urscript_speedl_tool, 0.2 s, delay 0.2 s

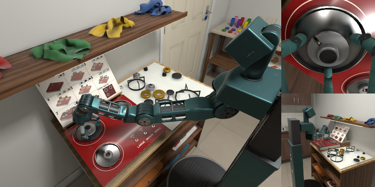R -331 743 549, -1 100 0, 89 1 -45, 90, tips 0 -53 153, 46 27 152, -46 26 152. Base. Camera 834, -4 67 74, 100 6 0

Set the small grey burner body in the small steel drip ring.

speedl(in_tool([-0.002, -0.003, -0.062, 0.00, 0.00, 0.00]), a=5)
rq_move(99)
set_thumb([0.000, 0.000, 0.000])
set_index([0.000, 0.000, 0.000])
set_middle([0.000, 0.000, 0.000])
set_base([0.000, 0.000, 0.00])
